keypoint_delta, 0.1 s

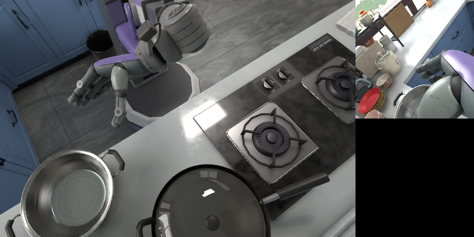R -171 379 197, -40 39 -83, -86 16 49, 93, tips 15 -10 122, 21 103 119, 4 105 123, -13 105 119, -28 101 98. Camera 1574, -3 91 42, 100 3 0

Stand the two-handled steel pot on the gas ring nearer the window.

R500521500
